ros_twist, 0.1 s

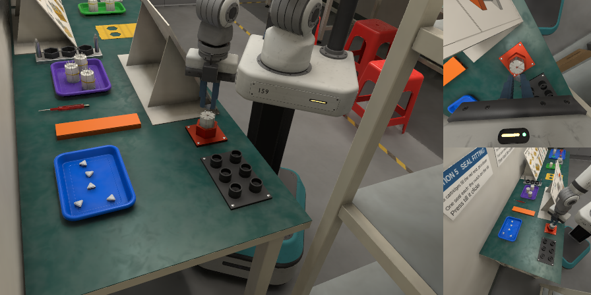R 370 -160 107, 1 -1 -100, -10 99 -1, 14. Camera 1114 -19 579, -77 -10 -62, -20 97 10

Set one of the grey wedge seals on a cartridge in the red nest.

twist: {linear: {x: -0.041, y: 0.022, z: 0.001}, angular: {x: 0.00, y: 0.00, z: 0.00}}
gripper: {position: 0.011}
